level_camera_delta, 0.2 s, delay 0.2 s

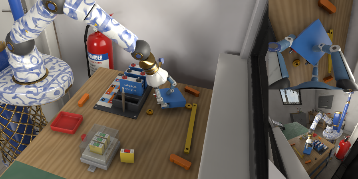R 140 630 790, 47 88 7, 57 -24 -79, 68, tips 0 -61 146, 5 3 135, -45 38 146. Base. Camera 692, 0 61 80, 100 0 0

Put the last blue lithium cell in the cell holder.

R499476500500500500485t501542493i500500500m533447482 B500500500
